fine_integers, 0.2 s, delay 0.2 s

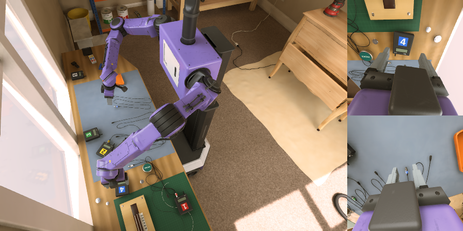R 459 -152 854, 16 -5 -99, -32 -95 0, 39. L 539 363 867, 0 0 -100, 98 -19 0, 81. Base. Camera 443 711 1860, -25 -51 -82, -92 38 5
45930,-15230,85430,30650,-5066,2606,3929,53871,36315,86693,-24214,-19948,-16,8129,0,0,0

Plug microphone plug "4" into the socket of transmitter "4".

45844,-15073,85526,30614,-5054,2651,3929,53741,36546,86731,-24244,-19973,-27,8129,-39,0,21
